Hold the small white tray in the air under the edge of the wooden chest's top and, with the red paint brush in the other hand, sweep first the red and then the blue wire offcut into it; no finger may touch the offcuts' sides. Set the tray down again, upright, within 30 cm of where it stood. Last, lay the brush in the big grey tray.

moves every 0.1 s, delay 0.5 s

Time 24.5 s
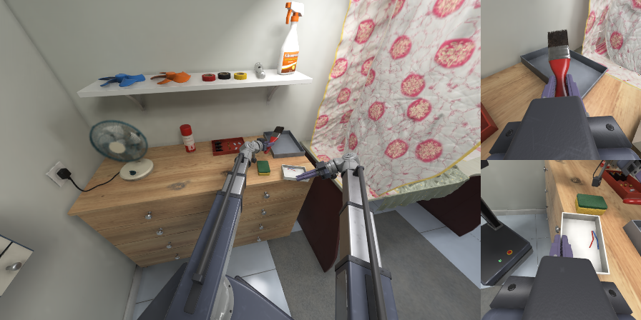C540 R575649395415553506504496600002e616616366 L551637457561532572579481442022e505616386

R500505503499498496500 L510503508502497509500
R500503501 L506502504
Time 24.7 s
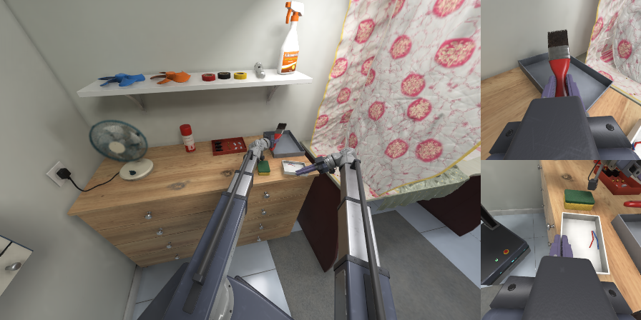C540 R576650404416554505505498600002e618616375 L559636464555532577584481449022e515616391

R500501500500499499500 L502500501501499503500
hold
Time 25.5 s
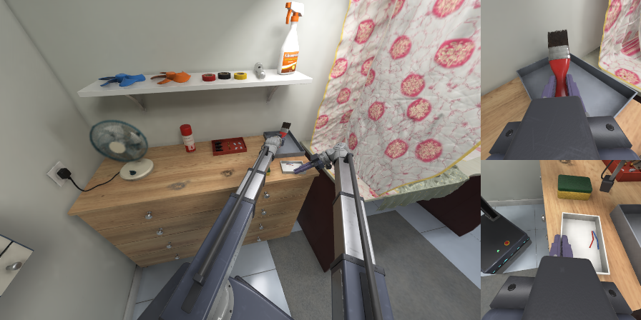C540 R577655409421562501502500600002e616616385 L568639473541537583590500456022e533616398

hold
hold
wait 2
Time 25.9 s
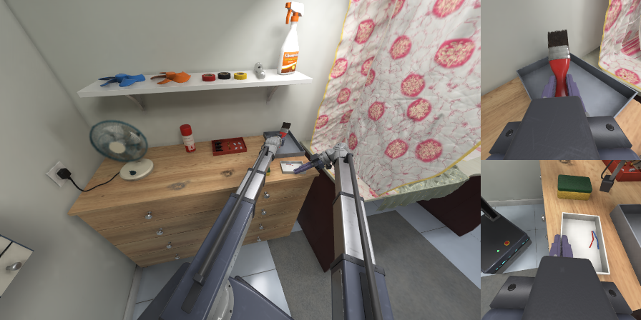C540 R577655409421562501502500600002e616616385 L568640473541537583590500456022e533616398

hold
hold
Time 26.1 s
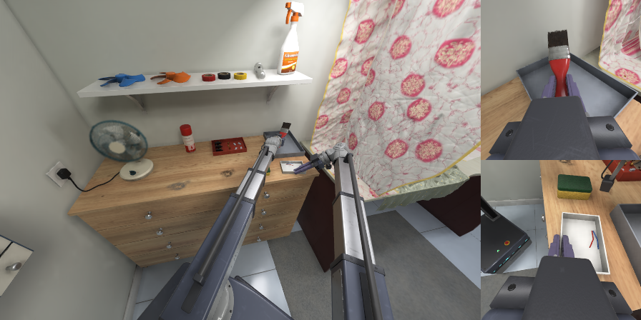C540 R577655409422562501502500600010e616616385 L568640473541537583590500456022e533616398

L500499499500500500500
R500497499500500501500 L500502500499500500500
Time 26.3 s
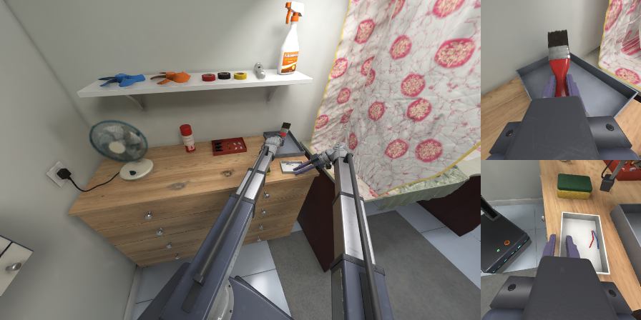C540 R577656409422562501502500600020e616616385 L568640473541538583590500456022e533616398

R500492499502500504500 L501509500495500502500
R500482499504500509500 L501518501491500504500
R505471499507500515500 L501524502488501506500
R513460499510500520500 L501527502486501507500
R524458498510500520500 L501526501487500506500
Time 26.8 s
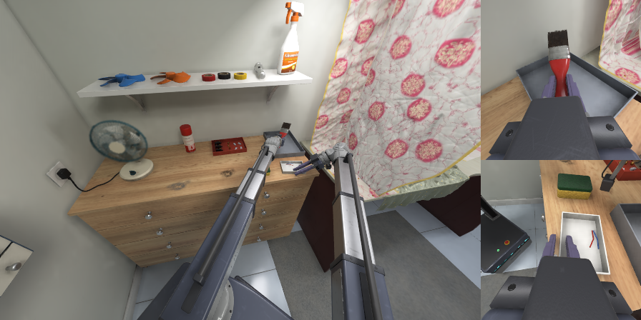C540 R577656409422562501502500600020e616616385 L568640473541538583590500456022e533616398

R533463498509500517500 L501520500489499505500
R533473498506500512500 L500513500493500504500
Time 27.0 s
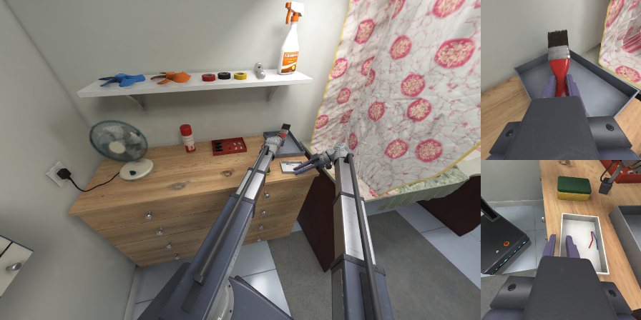C540 R577655409421561502502499600020e617616385 L569642473540540582590500456022e533616399

R524483499503500507500
R512491499501500504500 L500501500
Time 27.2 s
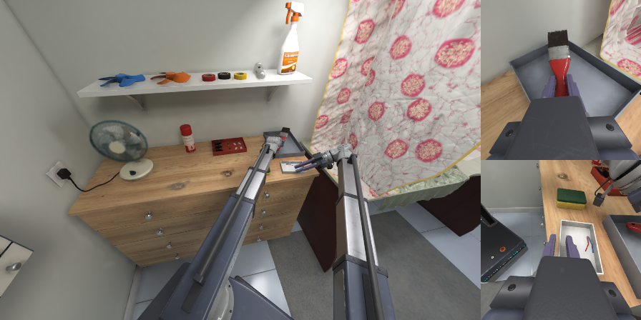C540 R577650409416554504502495600020e620616384 L569646474539548579590500456022e535616401

R505496500 L500501500499500500500
hold
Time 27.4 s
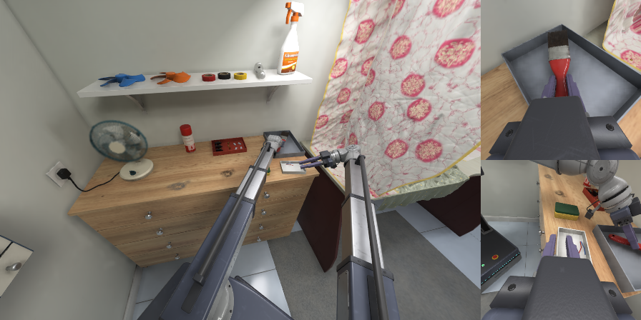C540 R583641409408538508503487599020e627616382 L569653474536558573590499455022e536616405

hold
hold
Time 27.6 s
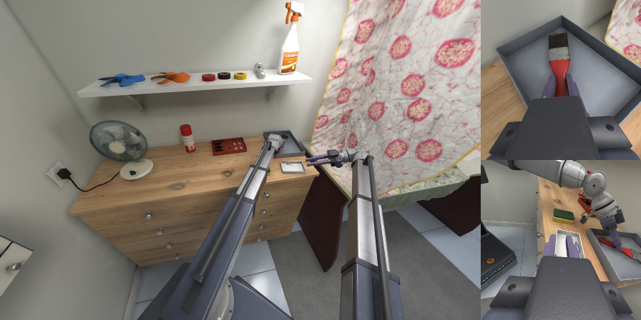C540 R589636409406531509504484599020e635616381 L569655474535562570590500455022e537616407

hold
hold
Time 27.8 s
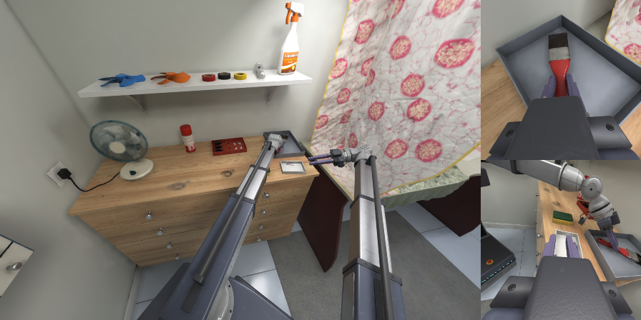C540 R591635409405530510505484599020e638616381 L569655475535562570589500455022e537616408

R499500501
hold
hold
R500500501
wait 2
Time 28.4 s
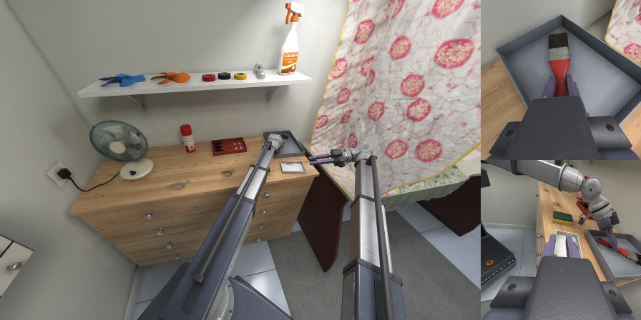C540 R591635409405529510505484599020e639616381 L569655475535562570590500455022e538616408

L500501500499500500520
hold
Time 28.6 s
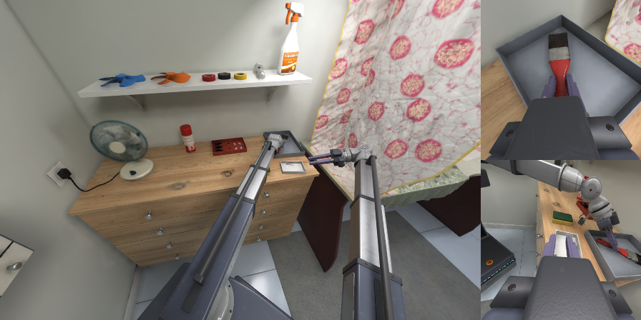C540 R591635410405529509505484599020e638616382 L569655475535562570590500455022e538616408

hold
L500499500
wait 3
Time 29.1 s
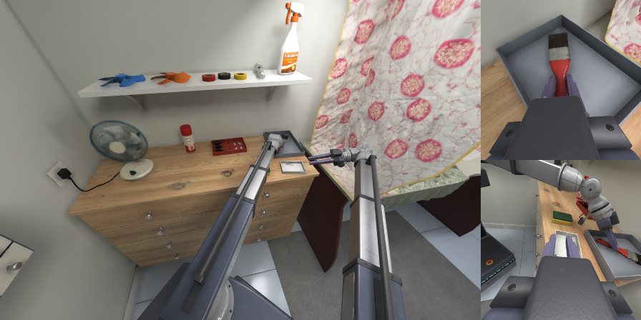C540 R591635410405529509505484599020e638616382 L569655475535562570590500455022e538616408

hold
hold
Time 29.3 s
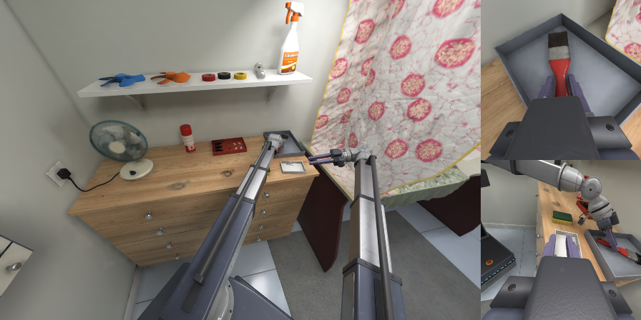C540 R591635409405529509505484599020e638616381 L569656474535563569590500455035e537616408

hold
L500495499502500499500
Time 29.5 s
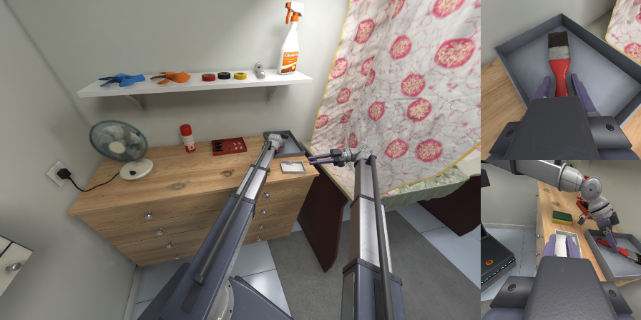C540 R591635409405529509505484599020e638616381 L569656474535563569590500455042e537616408

L500488499506500497500
L498476497511500494500
L496463492517500491500
L491458482519500491500
L485461469517500492500
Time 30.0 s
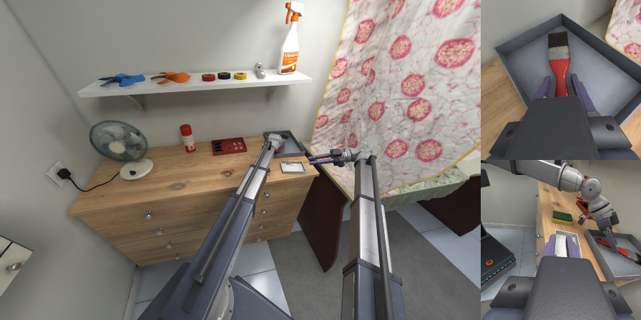C540 R591635409405529509505484599020e638616381 L569656474535563570590500455042e537616408

L482469464513500494500
L483478467509500495500
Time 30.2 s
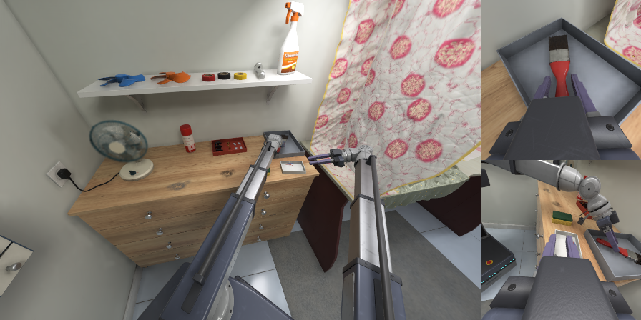C540 R591635409405529509505484599020e638616381 L569653474536559572589500455042e537616407

L489486478506500497500
L494493489
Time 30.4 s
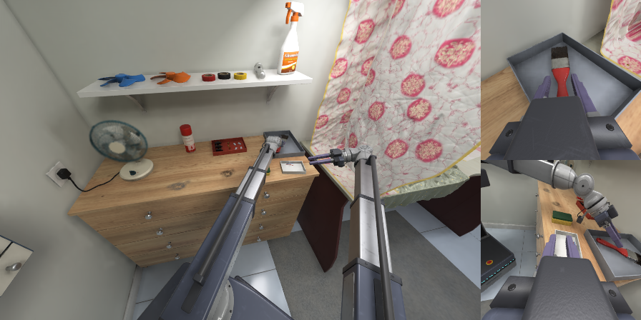C540 R591635409405529509505484599020e638616381 L569648473539551577589499455042e535616402

hold
hold
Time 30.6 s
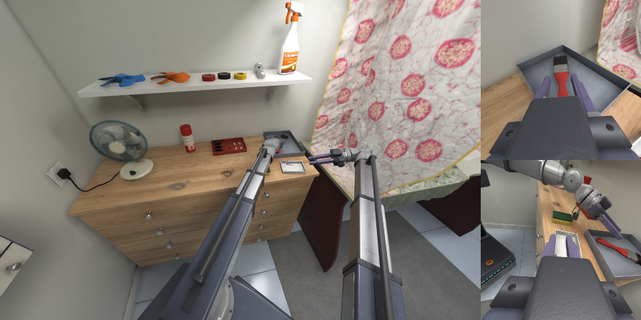C540 R591635409405529509505484599020e638616381 L565640466542537583589500455042e531616394

hold
hold
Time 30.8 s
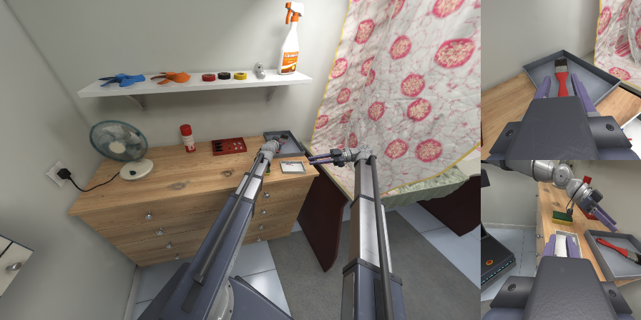C540 R591635409405529509505484599020e638616382 L562636460543531585589500455042e527616385

hold
hold
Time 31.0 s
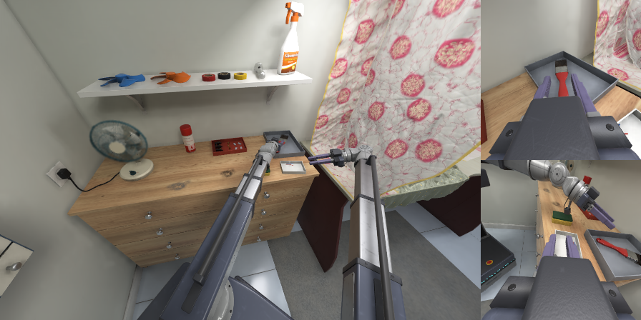C540 R591635409405529509505484599020e638616382 L561635459543530585589500455042e525616382

hold
hold
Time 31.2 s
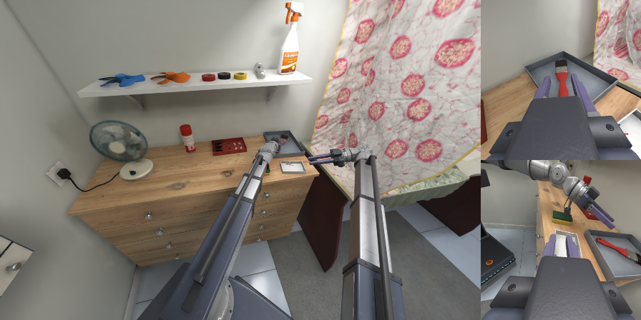C540 R591635409405529509505484599020e638616381 L561635459543530585589500455042e525616382

hold
hold
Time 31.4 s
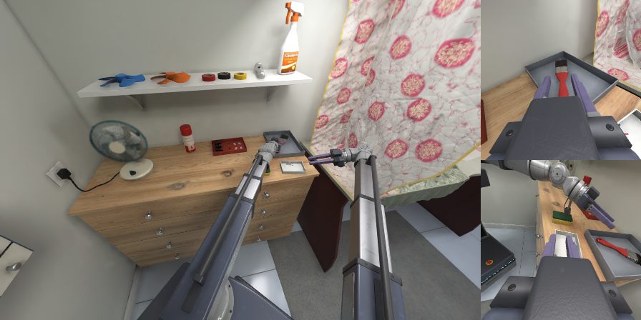C540 R591635409405529509505484599020e638616381 L561635459543530585589500455042e525616382

hold
hold
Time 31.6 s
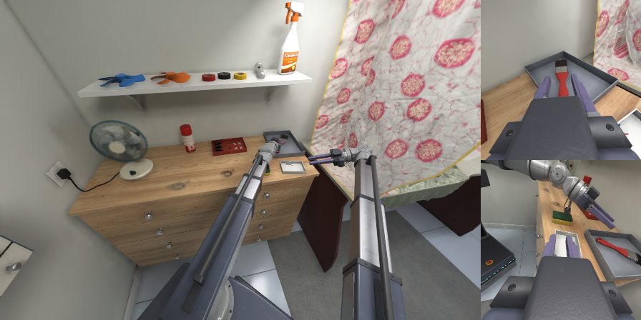C540 R591635409405529509505484599020e638616381 L561635459543530585589500455042e525616382

hold
hold
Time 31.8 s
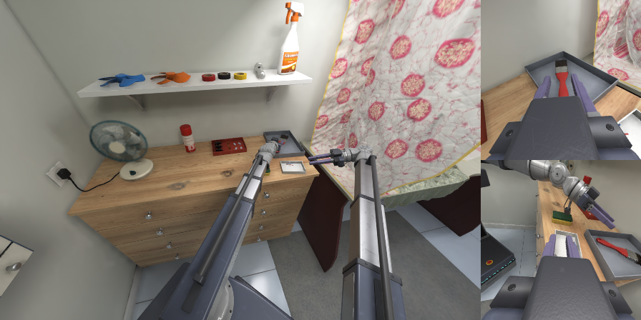C540 R591635409405529509505484599020e638616381 L561635459543530585589500455042e525616382

done
